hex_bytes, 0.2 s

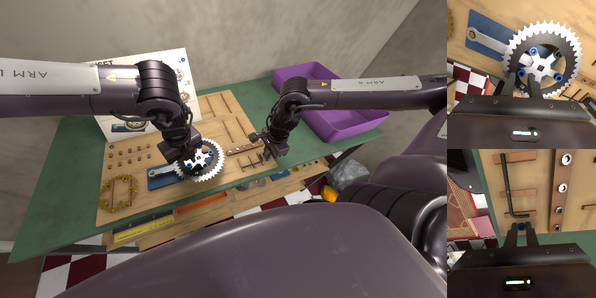R 178 516 319, 0 100 0, -33 0 94, 16. L -118 429 243, 0 100 -1, 77 1 63, 26. Base. Camera 1387, 0 83 56, 100 0 0

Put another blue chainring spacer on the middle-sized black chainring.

812800742800800800FFF8977A17F97F68127E2C2C800800800
